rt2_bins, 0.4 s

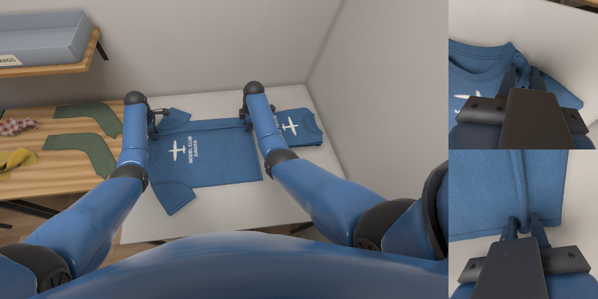R 632 -178 795, 0 0 -100, 100 0 0, 28. L 631 254 795, 0 0 -100, 100 1 0, 27. Base. Camera 94 -7 1563, 48 -5 -87, -11 -99 0

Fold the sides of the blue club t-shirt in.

0 127 128 128 128 127 128 212 128 128 128 128 128 128 213 128 128 128
